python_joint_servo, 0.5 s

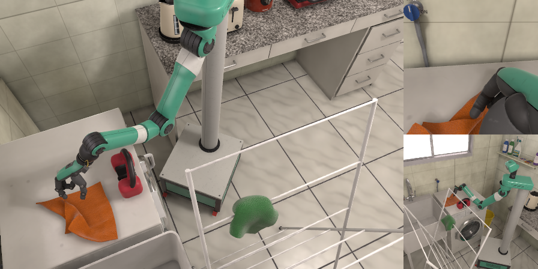R joints 21 33 95 -12 -86 56, 775 -270 1073, 42 19 -89, 33 -94 -4, 33, tips 22 21 153, 22 94 154, 9 54 92. Camera 1067 404 2288, -52 -20 -83, -37 93 0
arm.servo_j([0.359, 0.569, 1.649, -0.205, -1.497, 0.982])
arm.gripper.move(0.033)
arm.move_thumb(0.022, 0.021, 0.153)
arm.move_index(0.022, 0.094, 0.154)
arm.move_middle(0.009, 0.054, 0.092)

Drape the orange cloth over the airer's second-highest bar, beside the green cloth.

arm.servo_j([0.178, 0.839, 1.190, -0.547, -1.586, 1.275])
arm.gripper.move(0.037)
arm.move_thumb(0.022, 0.018, 0.153)
arm.move_index(0.022, 0.098, 0.155)
arm.move_middle(0.009, 0.054, 0.093)
